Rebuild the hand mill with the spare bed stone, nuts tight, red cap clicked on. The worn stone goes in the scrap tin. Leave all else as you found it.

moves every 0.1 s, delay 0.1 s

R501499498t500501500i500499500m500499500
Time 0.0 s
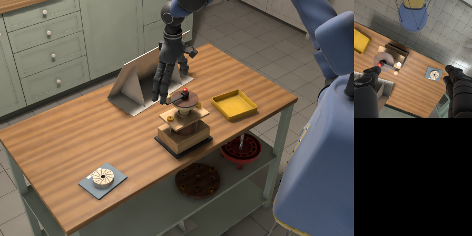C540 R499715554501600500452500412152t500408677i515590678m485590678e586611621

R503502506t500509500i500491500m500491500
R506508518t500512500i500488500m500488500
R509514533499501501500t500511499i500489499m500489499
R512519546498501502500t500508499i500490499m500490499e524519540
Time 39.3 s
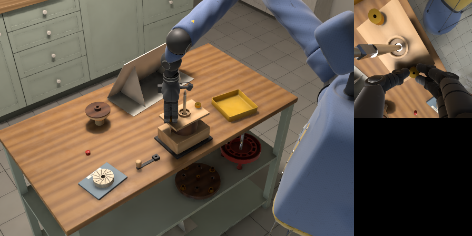C540 R496774581500600500514500401014t500481675i515517677m485517677e574647646

R500498498500453500500t500511496i500493498m500494498
R500498498501453500500t500509496i500495498m500495498e499490492
R500498498501452500500t500507498i500496499m500497499
R500498497500451500500t500506498i500497499e500489492
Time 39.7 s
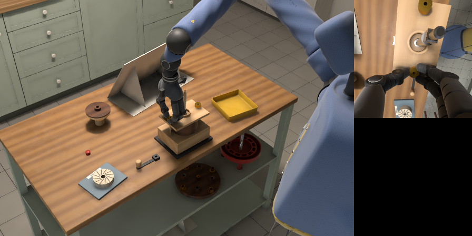C540 R496774581500600500576500435014t500480676i515517677m485517677e574642643

R500498497500451500500m500497499
R501498498500450500500t500505498m500498499
R501498498500453500500t500504498i500498499e501490492
R501498498501468500500t500501500i500499500m500499500
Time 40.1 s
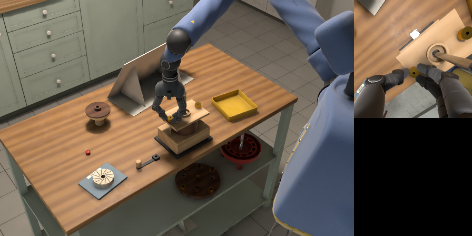C540 R496774580500600500600500503015t500480676i515518677m485517677e574637640

R501498498501488500500t500499500i500501500m500501500
R501499499500516500500t500498500i500502500m500502500
R500499500499539501500t500497500i500503500m500503500
R500499500500548501500e500514511
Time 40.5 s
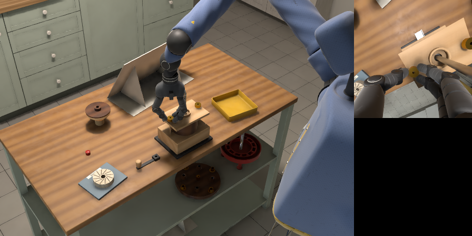C540 R496774580500600500600500504019t500478676i515519678m485519677e574636638

R501499500500549500500t500499500
R501499498500549500500m500501500e498513508
R501499499500549500500
R501499499500548500500i500501500m500502500e498513508
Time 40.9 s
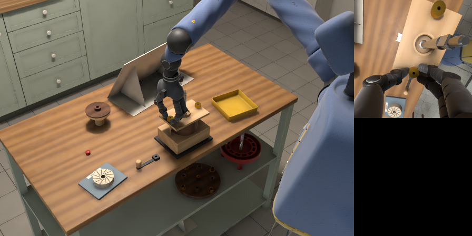C540 R496774580500600500576500435022t500476676i515521678m485521677e575641642

R501499499500547500500t500499500i500502500
R501499499500547500500e499512508
R501499499500547500500
R501499498500547500500t500504500i500496500m500496500e499512507
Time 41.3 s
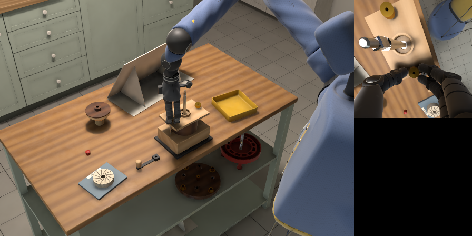C540 R496774581500600500515500401025t500476676i515523678m485523678e574646646

R501499498500548500500t500503500i500498500m500498500
R502499498499545500500i500498500e500512507
R501499498499530500500t500503499i500498500m500499500
Rt500510496i500493498m500494498
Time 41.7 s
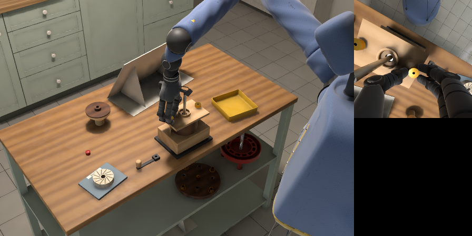C540 R497774581500600500450500413020t500478676i515521678m485520678e574650649

R500498499501485500500t500516494i500488496m500488496
R500498498501463500500t500516494i500489496e500493496
R499498498500454500500i500489496m500490497
R499498498500453500500t500513495i500491497m500492497e501490495
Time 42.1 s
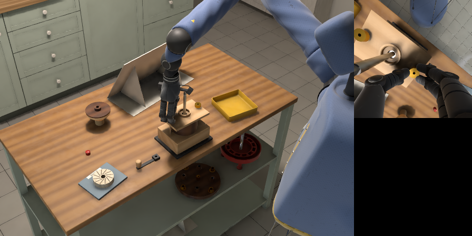C540 R497774581500600500478500402014t500481675i515517677m485517677e574649648

R500498498500452500500t500512496i500492497m500493498
R500498498501452500500t500511496i500493497m500494498
R500498498501452500500t500509497i500494498m500495499e500490493
R500498497500452500500t500508497i500495498m500496499
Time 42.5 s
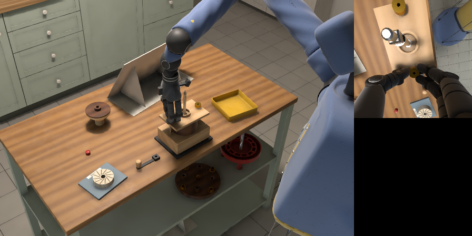C540 R496774581500600500548500412014t500481676i515517677m485517677e574645645

R500498497500452500500t500507498i500496499m500496499e501490493
R500498498500451500500t500506498m500498499
R501498497501451500500i500497499e500489491
R501498498501451500500t500505498i500497499m500499499
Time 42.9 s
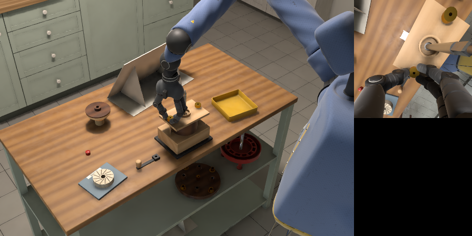C540 R496774580500600500594500467015t500480676i515518677m485518677e574640642

R501498497500453500500t500503499i500498500m500499500e500489492
R501498498500468500500t500501500i500499500m500499500
R501498498500485500500t500499500i500501500m500501500
R501499499500495500500t500498500i500502500m500502500
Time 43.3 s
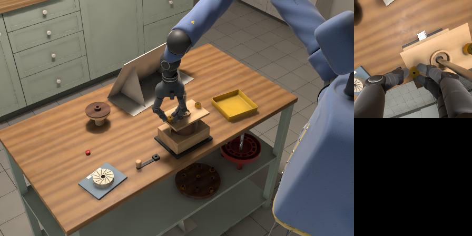C540 R496774580500600500598500522016t500480676i515519678m485518677e574635638

Rt500497500i500503500m500503500
Rm500503500
hold
R500499498500503500500t500499500i500502500m500502500
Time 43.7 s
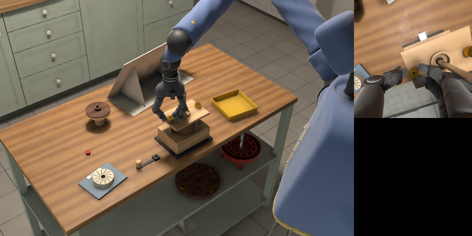C540 R496774580500600500597500524022t500476677i515521678m485521677e574635638

R500499499500521500500
R500499500500540500500t500499500e500512509
R501499500500548500500i500501500m500501501
R501499499500549500500e499513510
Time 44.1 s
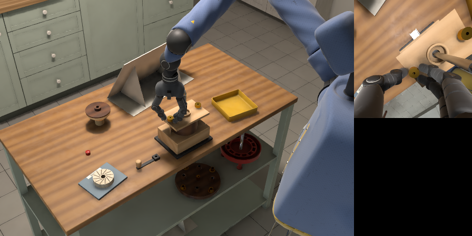C540 R496774580500600500599500485025t500476677i515523678m485522677e574637640

R501499499500549500500
R501498499500548500500
R501499499500548500500e499513508
R501499499500547500500
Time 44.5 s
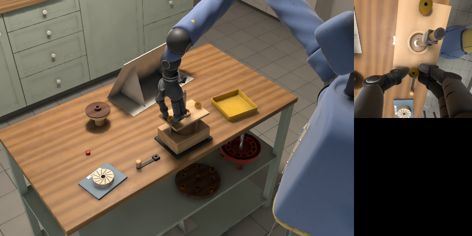C540 R496774581500600500563500423025t500475677i515523678m485523678e574643644

R501499498500547500500
R501499499500548500500e498512507
R501499499500548500500t500501500i500499500m500499500
R502498498500547500500t500505499i500496499m500496499e499511506
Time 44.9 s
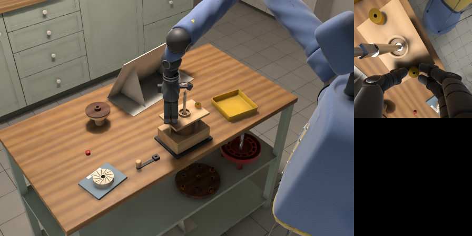C540 R496773581500600500497500400025t500475677i515523678m485523678e574647647

R502499498500544500500t500504500i500496500m500496500
R501499498500530500500t500506498i500495499m500495499
Rt500511496i500492497m500491497
R500499498500485500500t500515494i500490496m500488496e500497498
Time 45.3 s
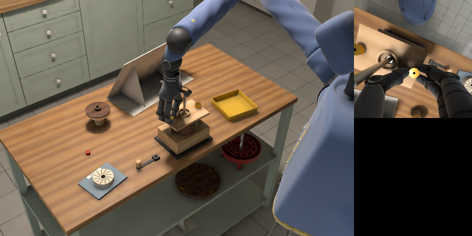C540 R497774581500600500446500416017t500480676i515519677m485519678e574651649

R499498498500464500500t500512495i500492497m500491497
R499498498501454500500t500512495i500491497m500491497e500491494
R500498498501452500500t500512496i500492498m500493498
R500498498500452500500t500511496i500493498e501490494
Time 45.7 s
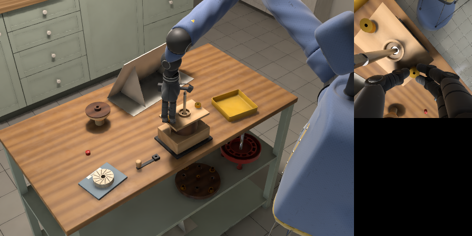C540 R496774581500600500496500400014t500481675i515517677m485517677e574648647

R500498498500452500500t500511496i500494498m500494498
R500498498500452500500t500509497i500495498m500495498
R500498498501452500500t500507498i500496499m500496499e500490493
R500498497501452500500t500506498i500497499m500497499
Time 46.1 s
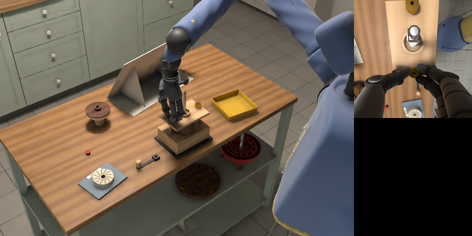C540 R496774581500600500563500422014t500481676i515518677m485517677e574644645

R500498497500452500500e500489492
R500498498500451500500t500505498i500498499m500498499
R501498498500450500500t500504498
R501498497500453500500t500503499i500499500m500499500e500490492
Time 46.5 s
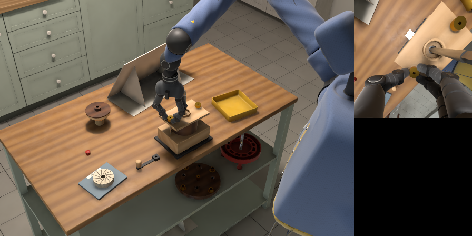C540 R496774580500600500599500484015t500480676i515518677m485518678e574638641

R501499498500468500500t500501500i500499500
Rt500499500i500501500m500501500
R501499499500516500500t500498500i500502500m500502500
R501499500500539500500t500497500i500503500m500504500e500511508
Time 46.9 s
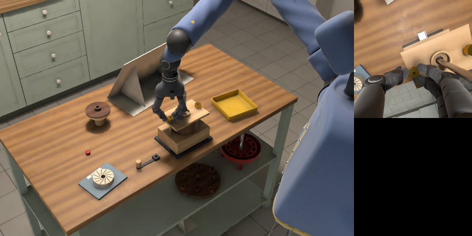C540 R496773580500600500598500519018t500479676i515519678m485518678e574635638

R500499500500548500500m500503500
R500499499500550500500
R501499499500549500500i500501500m500502500e498514510
R501499500500548500500t500499500i500501500
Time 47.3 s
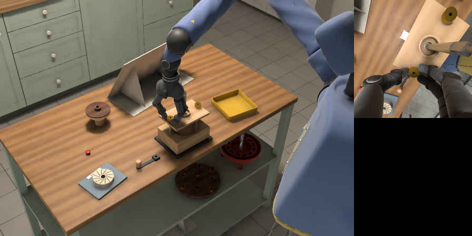C540 R496774580500600499587500450023t500476676i515522678m485522678e574640642

R501499499500548500500i500501500e499512508
R502499499500548500500i500501500
R501498498500547500500
R501499499500547500500e498512506
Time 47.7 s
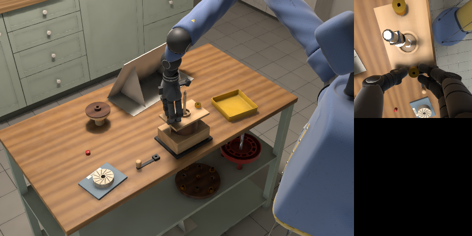C540 R496773581500600500532500405025t500475676i515523678m485523678e575645645

R501499499500547500500t500504500i500496500m500496500
R502499498500547500500t500503499i500498499m500498499
R502499498500545500500t500502500i500498500m500498500e498512506
R501499498500531500500t500504499i500498500m500498500
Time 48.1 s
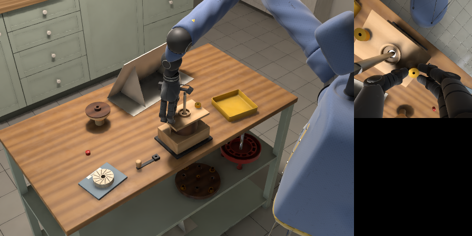C540 R497774581500600500463500407020t500478676i515520677m485521677e574650649

Rt500510497i500493498m500493498
R500499498500485500500t500516494i500488496m500488496
R499499499500463500500e500493495
R499498498501454500500
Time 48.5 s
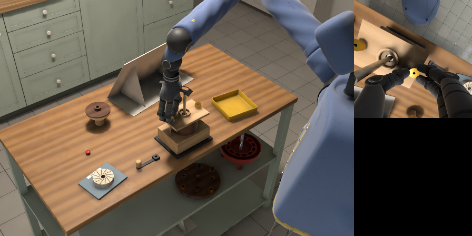C540 R497774581500600500461500408014t500481676i515517677m485518677e574651649

R499498498501452500500t500512496i500492498m500492498
R499498498500452500500t500511496i500493498m500493498e500491494
R500498498500452500500t500510496i500494498m500494498
R500498498500452500500t500508497i500495498m500496498
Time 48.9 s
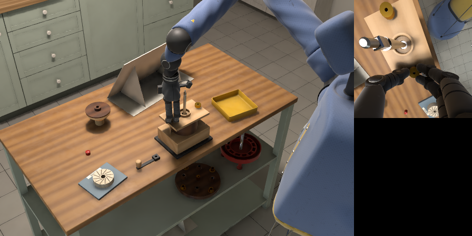C540 R496773581500600500531500405014t500481676i515517677m485517677e574646646

R500499498501452500500t500507498i500496499m500497499e500490492
R500499497501452500500t500505498i500497499m500498499
R500498497500452500500e500489492
R500499498500451500500i500497499
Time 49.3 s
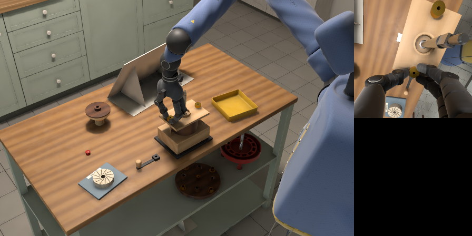C540 R496774580500600500586500450015t500480676i515518677m485518677e574641642

R501498498500450500500t500506498
R501498497500453500500t500505498i500497499e501490492
R501499498500468500500t500502500i500499500m500499500
Rt500499500i500501500m500501500
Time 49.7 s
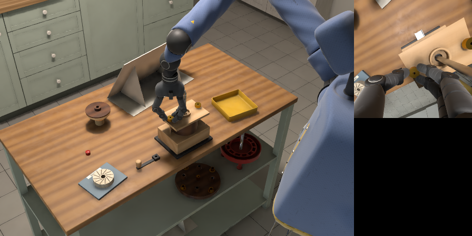C540 R496774580500600500599500517015t500480676i515518677m485518677e574636639

R501499499500516500500t500498500i500502500m500502500
R501499499500539500500t500497500i500503500m500503500
R500499500500549500500e499513510
R501499500500550500500
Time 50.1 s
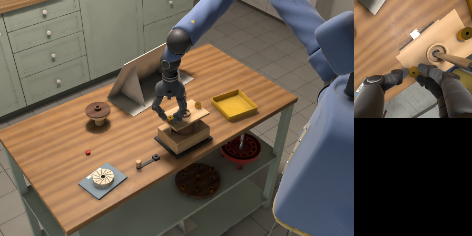C540 R496773580500600500599500485021t500477676i515521678m485520677e574638640

R501499499500549500500
R501499499500548500500i500501500e499513508
R501499499500547500500t500499500m500501500
R501499499501547500500i500502500m500502500
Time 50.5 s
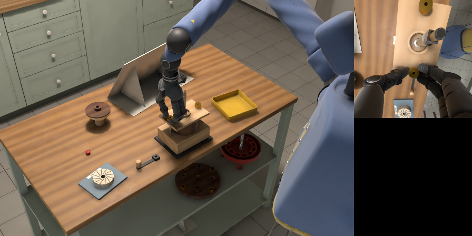C540 R496773580500600500563500423022t500477676i515522678m485521677e575643644

R501499499500548500500t500499500e498512507
R501499499500548500500
R501498498500547500500t500504500i500496500m500497500
R502499498500547500500t500503499i500498500m500499500e499513507
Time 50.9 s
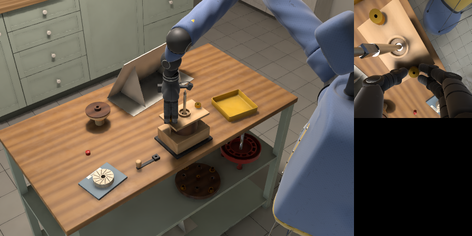C540 R496773581500600500497500400025t500476676i515523678m485523677e574647647

R501500498500544500500t500502500m500499500
R501499498500528500500t500503499i500499500m500499500
Rt500509497i500494498m500494498
Rt500515494i500489496m500489496
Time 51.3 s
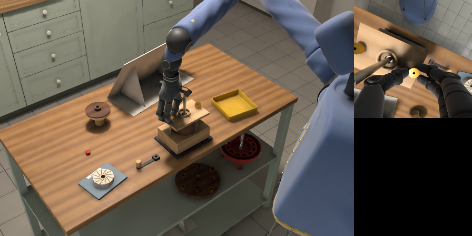C540 R497773581500600500448500415019t500479676i515521678m485521677e574652649

Rt500516494i500489496m500489497
R500498498500500500500i500490497
R500498498500503500500t500515494
R500498498500502500500
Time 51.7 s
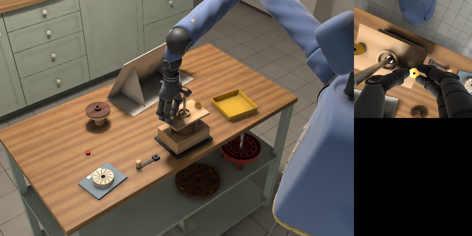C540 R497774581500600500447500415014t500481675i515517677m485517677e574652649

R500498498500484500500t500513495i500491497m500492497e501495498
R500498498500463500500t500511496i500493498m500494498
R499498498501453500500e501491495
R500498498501452500500t500510496i500494498m500495498
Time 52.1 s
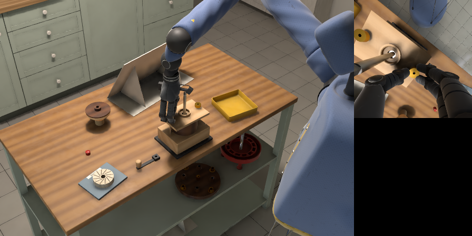C540 R497774581500600500478500402014t500481676i515517677m485517677e574650648

R500498498500452500500t500509497i500495498m500496499e501490494
R500499498500452500500t500509497m500497499
R500498498500452500500t500508497i500496499
R500498498500453500500m500497499e500490493
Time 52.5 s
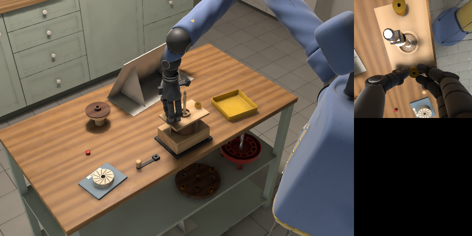C540 R496773581500600500548500412014t500481676i515518677m485517677e574645645

R500499498501453500500t500507497i500497499m500498499
R501498497501451500500
R501498498500450500500e501490493
R501499498500450500500t500508497i500496498m500497499
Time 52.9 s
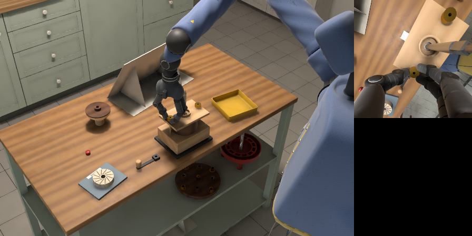C540 R496773580500600500594500467015t500480676i515518677m485518677e574640642

R501498498500454500500t500506498i500496499e501490492
R501498498500469500500t500502500i500499500m500499500
Rt500499500i500501500m500501500
R501499500500515501500t500498500i500502500m500502500
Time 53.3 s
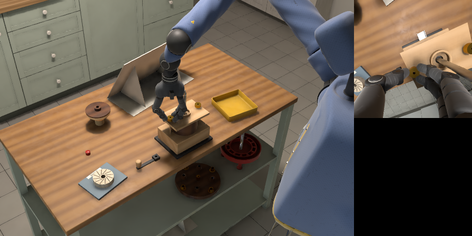C540 R496773580500600500598500521016t500480676i515518677m485518677e574635638

R501499500500538500500t500498500i500503500m500503500e499511509
R501499500500548500500i500502500
R501499499500550500500m500501500e498514509
R501500499500549500500t500499499
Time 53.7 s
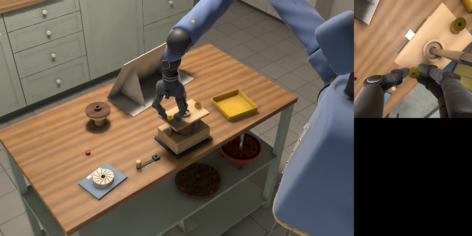C540 R496773580500600500594500467021t500477676i515521677m485521677e575639641

R501499499500548500500e499513509
R501499499500548500500
R501499499500548500500t500499500i500501500m500501500e499513508
R501499498500547500500t500499501i500502501m500502501
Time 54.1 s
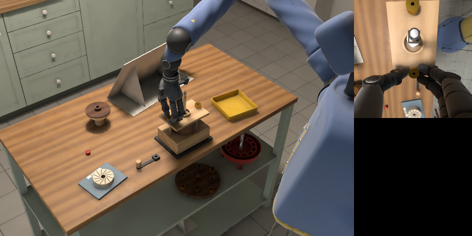C540 R496773581500600500548500413022t500477675i515521677m485521677e574644645

R501499499500547500500e499512507
R501499499500547500500t500503501i500497501m500497501
R502498499500548500500t500501500i500499500m500499500e499512507
R501499498500545500500t500506498i500494498m500495498
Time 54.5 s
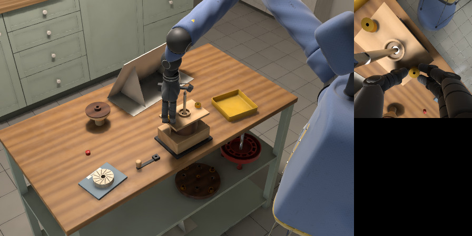C540 R497773581500600500479500402022t500477677i515521678m485521678e574649648

R501499498500530500500t500502499i500497499m500498499
Rt500508497i500493498m500493498
R500499498500485500500t500513495i500490497m500489497e500497498
R500499499500464500500t500515494i500488496m500488496
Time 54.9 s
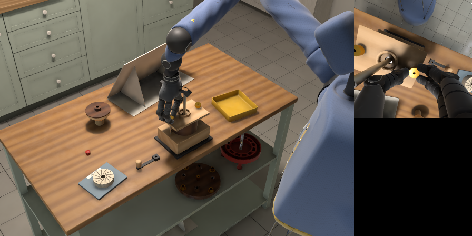C540 R497774581500600500449500414015t500480675i515518677m485518677e574652649

R499498498500454500500e501491495
R500498499501452500500t500514495m500491497
R500498498501452500500t500513496i500491497e500490494
R500498498500452500500t500512496m500492498
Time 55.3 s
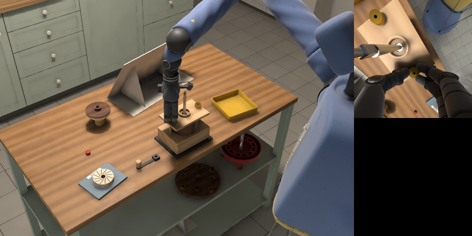C540 R496774581500600500514500401014t500481675i515517677m485517677e574648647

R500498498500453500500t500510496i500492497m500493498e501490494
R500498498500453500500t500508497i500494498m500495498
R500498498501452500500t500506498i500496499m500497499
R500498498501451500500t500505498e500489492
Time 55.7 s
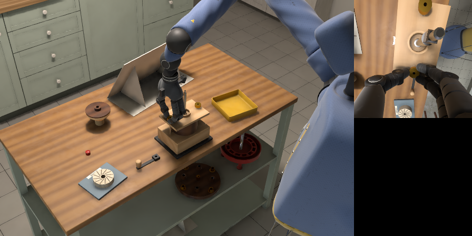C540 R496773581500600500576500435014t500481676i515517677m485517677e574643644

R501499498500451500500m500497499
R501499498500450500500t500504498i500497498m500498499e501489492
R501498498500453500500t500503499i500498499
R501498498501468500500t500501500i500499500m500499500
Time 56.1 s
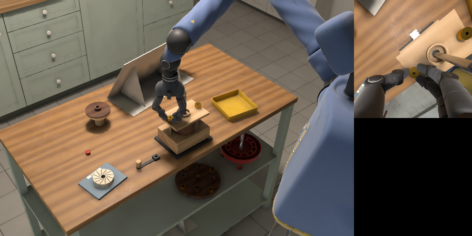C540 R496773580500600500600500503015t500480676i515518677m485518677e575637640

Rt500499500i500501500m500501500
R500499499500516501500t500499500i500502500m500503500
R500499500499539501500t500498500i500503500m500504500e501511510
R501499500499548500500i500503500
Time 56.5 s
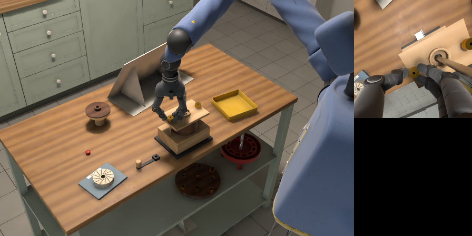C540 R496773580500600500600500504019t500478676i515519678m485520677e575636639

R501499499500550499500
R501500498500549500500e497514508
R501499499500548500500i500502500
R501499499500547500500t500499500m500501500
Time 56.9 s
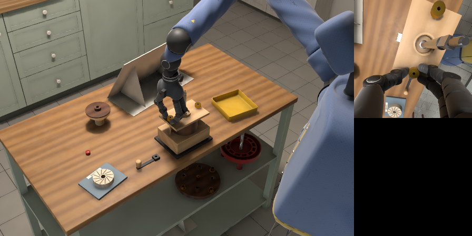C540 R496773581500600500576500435022t500477676i515522678m485522677e575641643

R501499500500547500500e498513507
R501499499500548500500
R502499498500548500500t500499500e499512507
R501499498500547500500t500504500i500496500m500497500
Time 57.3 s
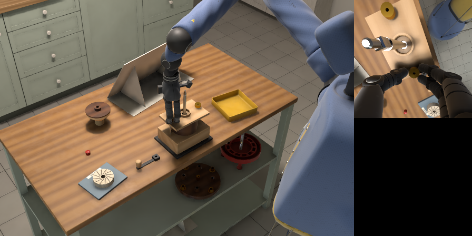C540 R496774581500600500515500401024t500476676i515523678m485522677e574646646

R501498499500547500500t500503499i500498500m500499500e499512506
R501499498500545500500t500502500i500498500m500499500
R501499498500531500500t500503499i500498499m500498500
R501499498500511500500t500510497i500493498m500493498
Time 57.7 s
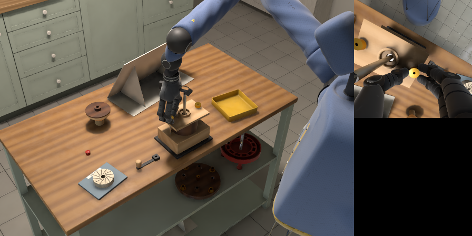C540 R497773581500600500450500413020t500478676i515521678m485521677e574651649

R500499499500485500500t500516494i500488496m500488496e500496498
R500499498500463500500
R499498498500454500500t500514494i500488496m500489496
R499498498501452500500t500514495i500490497m500491497e500490494
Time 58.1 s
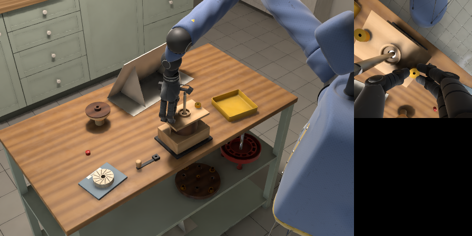C540 R497774581500600500478500402014t500481675i515518677m485517677e574650648

R500498498501452500500t500513495i500491497m500492497
R500498498500452500500t500512496m500492498e501490494
R500498498500452500500t500511496i500493498m500494498
R500498498500453500500t500510496e501490493
